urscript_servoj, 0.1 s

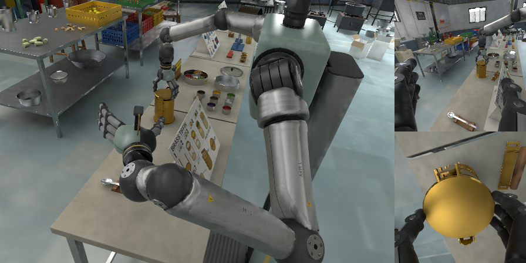R joints 84 49 -105 74 -69 2 -55, 579 -396 175, 1 1 -100, -99 17 -1, 104, tips 0 -63 145, 23 55 147, 0 59 147, -23 54 146. L joints -31 47 55 123 -63 45 133, 404 330 499, 49 -87 -7, -86 -47 -18, 126, tips 0 76 145, 23 -74 147, 0 -74 147, -23 -74 147. Torso joints 881. Base. Camera 133 847 888, 15 -79 -59, -96 -25 9
servoj([1.4663, 0.8558, -1.8340, 1.2837, -1.2082, 0.0304, -0.9593]) # right
rq_move(44) # right
set_thumb([0.000, -0.063, 0.145]) # right
set_index([0.023, 0.055, 0.147]) # right
set_middle([0.000, 0.059, 0.147]) # right
set_ring([-0.023, 0.054, 0.146]) # right
servoj([-0.5337, 0.8280, 0.9601, 2.1412, -1.0917, 0.7794, 2.3277]) # left
rq_move(0) # left
set_thumb([0.000, 0.076, 0.145]) # left
set_index([0.023, -0.074, 0.147]) # left
set_middle([0.000, -0.074, 0.147]) # left
set_ring([-0.023, -0.074, 0.147]) # left
set_torso([0.881])
set_base([0.000, 0.000, 0.0000])

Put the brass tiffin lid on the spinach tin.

servoj([1.4542, 0.8516, -1.8348, 1.2756, -1.1960, 0.0285, -0.9614]) # right
rq_move(74) # right
set_thumb([0.000, -0.030, 0.145]) # right
set_index([0.023, 0.038, 0.148]) # right
set_middle([0.000, 0.037, 0.148]) # right
set_ring([-0.023, 0.038, 0.147]) # right
servoj([-0.5345, 0.8271, 0.9621, 2.1421, -1.0925, 0.7804, 2.3275]) # left
set_base([0.000, 0.000, -0.0005])
